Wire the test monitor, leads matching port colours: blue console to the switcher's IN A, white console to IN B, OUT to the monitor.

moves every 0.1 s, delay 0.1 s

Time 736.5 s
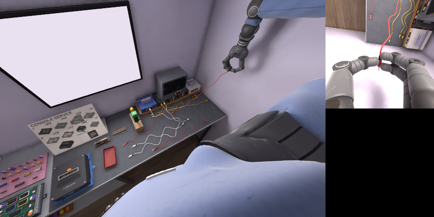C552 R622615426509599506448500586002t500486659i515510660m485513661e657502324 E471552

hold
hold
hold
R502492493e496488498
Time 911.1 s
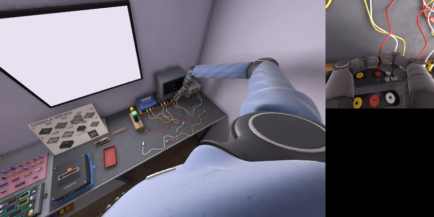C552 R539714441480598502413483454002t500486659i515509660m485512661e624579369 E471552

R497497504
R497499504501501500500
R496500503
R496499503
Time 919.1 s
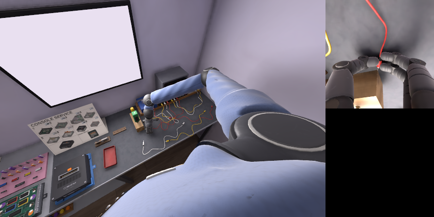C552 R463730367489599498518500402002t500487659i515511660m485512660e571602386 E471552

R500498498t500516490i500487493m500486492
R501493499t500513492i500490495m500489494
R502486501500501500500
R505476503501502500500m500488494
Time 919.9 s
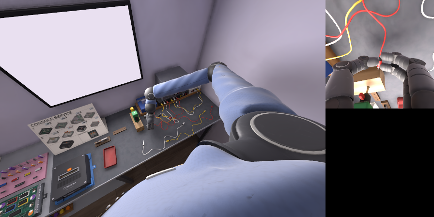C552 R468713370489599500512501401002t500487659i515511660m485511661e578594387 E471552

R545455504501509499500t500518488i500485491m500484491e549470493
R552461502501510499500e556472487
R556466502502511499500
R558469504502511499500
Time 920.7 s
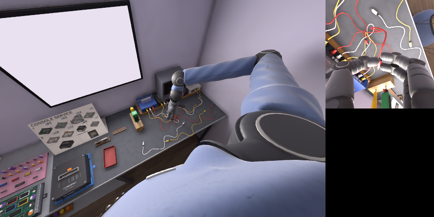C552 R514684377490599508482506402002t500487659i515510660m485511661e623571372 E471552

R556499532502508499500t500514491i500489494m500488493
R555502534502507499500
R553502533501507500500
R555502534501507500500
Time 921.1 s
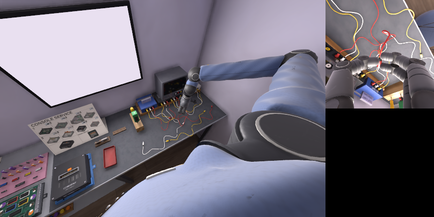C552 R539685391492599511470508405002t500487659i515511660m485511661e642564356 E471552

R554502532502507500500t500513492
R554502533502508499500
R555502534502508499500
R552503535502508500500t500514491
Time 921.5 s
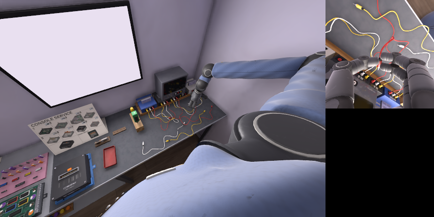C552 R563687407493599513460509409002t500487659i515510660m485511661e654560344 E471552

R550506537503509500500t500516490i500487493m500486492
R541511543504512500500t500514491i500488494m500487493
R532518548504516499500t500516490i500487493m500486492
R519525553504519499500t500517488i500486491m500485491e480510526
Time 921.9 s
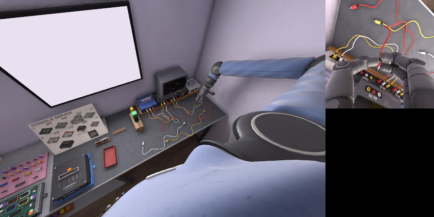C552 R584691425495598517446512417002t500487659i515511661m485511661e657558339 E471552

R508529555505520499500t500518488i500485491m500484491e472514533
R503530560505520499500
R501530555504518499500
R498525546504513499500m500484490
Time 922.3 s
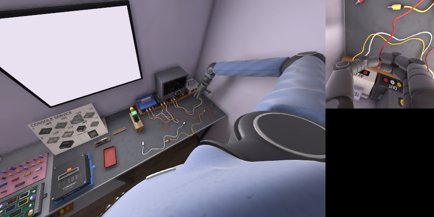C552 R589704449501598521425515436001t500487659i515510660m485511661e647564351 E471552

R496521537503508499500
R495514527503504500500
R496509518502503500500
R497504508
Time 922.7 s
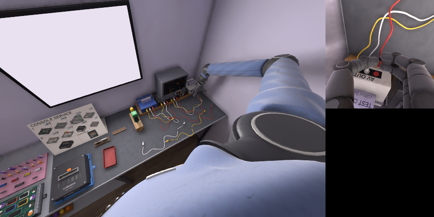C552 R589713464504597524418517445001t500487659i515510660m485511661e635571361 E471552

Rt500517489i500486492m500485491
R498498499t500514491i500489494m500488493
hold
hold
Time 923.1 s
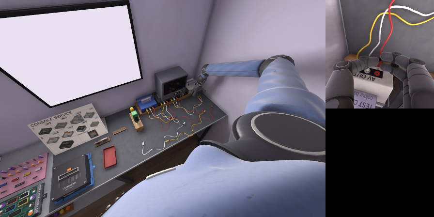C552 R588714466504597524418517446002t500487659i515510660m485511661e633573363 E471552

hold
R498498501
R497497504
R496497505501501500500
R496497504
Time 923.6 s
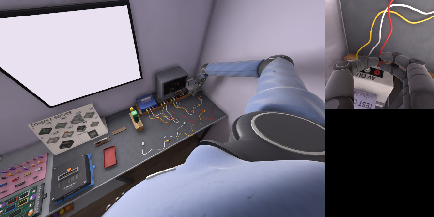C552 R587714467504597524418517446002t500487659i515510660m485511661e632573364 E471552

R496499503
R497500503
R497499503
R497498504
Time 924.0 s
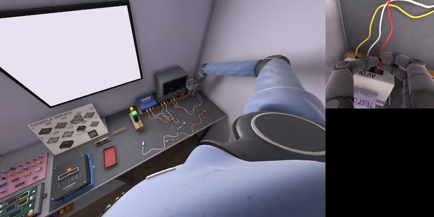C552 R586714469505597525417518447002t500487659i515510660m485511661e630574365 E471552

R496497505
R495496507500500500500m500487493
R493496509t500516489i500487492m500486491
R493495509t500518488i500486491m500484490
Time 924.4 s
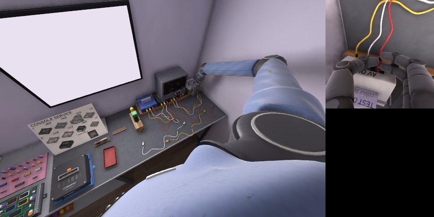C552 R585714471505597524417517447002t500487659i515510660m485512661e628575367 E471552

Ri500485491m500483490
hold
R495495505
hold
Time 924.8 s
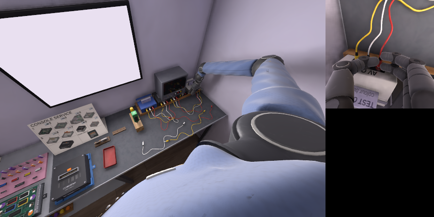C552 R584714473505597524417518447001t500487659i515510660m485512662e626575368 E471552

hold
R494495507
R493495508
R493495508
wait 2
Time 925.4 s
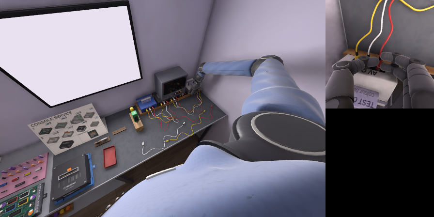C552 R584714473505597524417518447001t500487659i515510660m485512662e626575369 E471552

R496495502
R499495496
R500495496
R499495497
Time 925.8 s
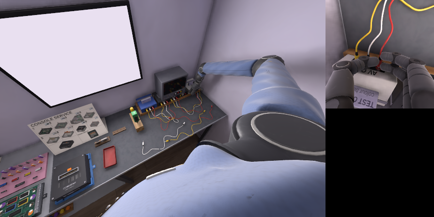C552 R585714472505597525417518447001t500487659i515510660m485511662e627575367 E471552

hold
hold
Rt500517488i500487492m500486490
R498495498501500501500t500508494i500495496m500494494
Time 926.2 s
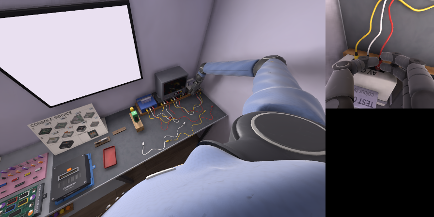C552 R585714472505597525417518447001t500487660i515510660m485511662e628575366 E471552

R499495498501500500500t500497498i500505499m500504497
Rt500493500i500508500m500507498
R499495499499500500500t500492500i500508500m500508499
Rt500495500m500506500
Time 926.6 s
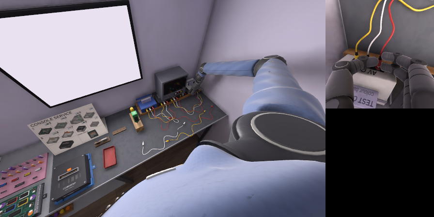C552 R585714472505597525417518447007t500484658i515514660m485514659e628575366 E471552

R499499499500500500500i500502500m500502500
hold
hold
R500498497500502498500t500501500
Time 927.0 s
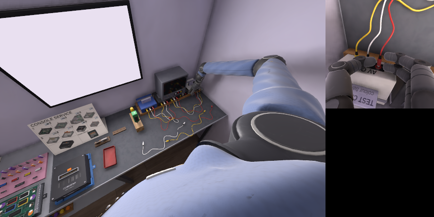C552 R585714472505597524417517447017t500479658i515519660m485519660e628575367 E471552

R501499495500504495500
R500500495500504495500
R500500495500504495500e488502508
R500500495500505494500
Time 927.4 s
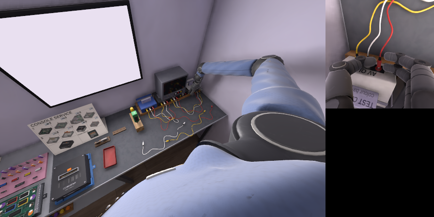C552 R585714471510597524416521450016t500480658i515519660m485519660e626575368 E471552

R500500495500504494500
hold
R500498498500501499500
hold
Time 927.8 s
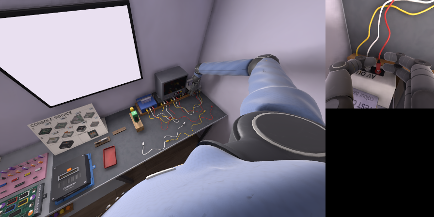C552 R586715469518596523415527455016t500480658i515519660m485519660e623576370 E471552

hold
R500498499t500504500i500496500m500496500
Ri500495500
Rt500504500i500495500m500496500
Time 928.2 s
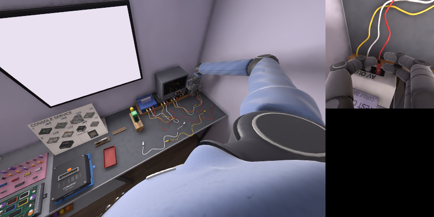C552 R586715470518596523415527455013t500482658i515518660m485517660e623576370 E471552

Rt500503500i500495500m500496500
Rt500503500i500495500m500496500
Rt500503500i500495500m500496500
Rt500504500i500495500m500496500
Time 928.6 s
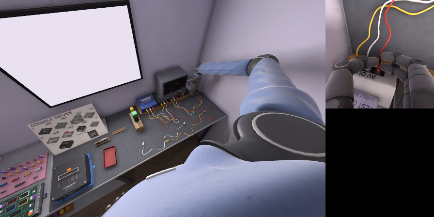C552 R586715470518596523415527455004t500486659i515512660m485513660e623576370 E471552

Rt500499500i500495500m500501500
Ri500494499m500501500
Ri500494499
Rt500505498i500498498m500497499
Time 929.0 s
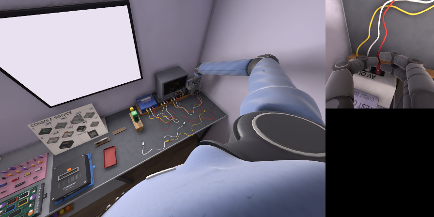C552 R586715470518596523415527455002t500485659i515507660m485513660e623576370 E471552

Rt500512494i500494495m500492496
Rt500517489i500490492m500487493
Rt500518488i500487492m500485492
Rt500518488
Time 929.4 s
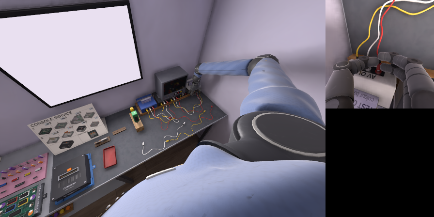C552 R586715470518596523415527455000t500487659i515504658m485512659e623576370 E471552

hold
Rt500518487i500489493m500484492
hold
R499498500
R498497502
R497497504
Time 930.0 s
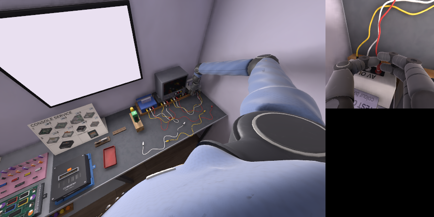C552 R586715470518596523415527455000t500488659i515503659m485512660e623576370 E471552

R496496505
hold
R496497504
hold
